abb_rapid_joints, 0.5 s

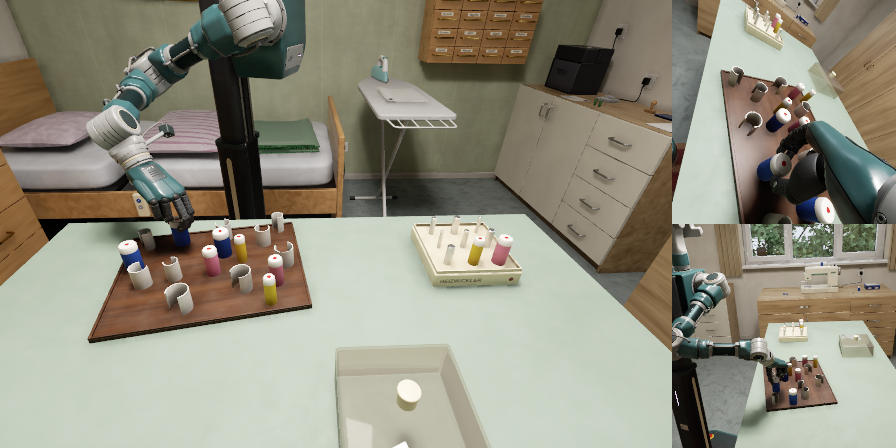R joints -66 -5 71 117 89 -60 -56, -16 -459 75, -1 0 -100, 96 -28 -1, 28, tips 15 25 124, 24 69 125, 6 67 125, -10 40 63, -21 40 56. Torso joints 763. Base. Camera 473 -997 487, -19 82 -54, 97 24 3
MoveAbsJ [-66.1,-5.4,70.8,116.9,88.7,-59.5,-56.0], vmax, fine, tool0;
g_MoveTo 27.6;
Set_thumb [15.3,25.3,124.0];
Set_index [23.7,68.6,125.1];
Set_middle [5.8,67.4,125.0];
Set_ring [-10.0,40.3,62.8];
Set_little [-20.9,39.6,56.5];
Set_torso [763.3];
Set_base [0.0,0.0,0.0];

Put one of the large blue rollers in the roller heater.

MoveAbsJ [-64.1,-1.2,80.4,129.8,84.9,-69.1,-37.2], vmax, fine, tool0;
g_MoveTo 12.9;
Set_thumb [15.3,36.5,122.1];
Set_index [22.7,61.3,124.4];
Set_middle [5.6,63.1,123.6];
Set_ring [-9.9,40.7,58.2];
Set_little [-20.7,39.6,53.6];
